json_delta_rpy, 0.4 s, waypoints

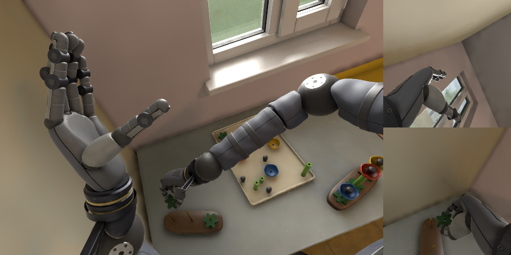R 489 203 138, -18 37 -91, 90 44 0, 18, tips 15 24 124, 15 69 126, 7 44 68, -10 41 60, -21 40 54. L 401 172 682, 5 -80 60, -71 -45 -55, 96, tips 15 12 123, 21 -106 124, 4 -106 125, -13 -107 122, -28 -104 102. Camera 193 171 811, 59 -20 -78, -50 -85 -17

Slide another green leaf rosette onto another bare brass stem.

{"right": {"position": {"x": 2.1, "y": 9.7, "z": 1.7}, "rotation": {"roll": 0.2, "pitch": -0.1, "yaw": 1.0}, "grip": 0.03, "thumb": {"thumb_x": 1.2, "thumb_y": 8.0, "thumb_z": -2.0}, "index": {"index_x": 0.8, "index_y": -7.4, "index_z": -1.4}, "middle": {"middle_x": 0.0, "middle_y": -0.1, "middle_z": -1.6}, "ring": {"ring_x": 0.0, "ring_y": 1.0, "ring_z": -1.0}, "little": {"little_x": 0.0, "little_y": 1.0, "little_z": -1.0}}, "left": {"position": {"x": -0.3, "y": -1.1, "z": 0.2}, "rotation": {"roll": 0.1, "pitch": 0.0, "yaw": 0.1}}}
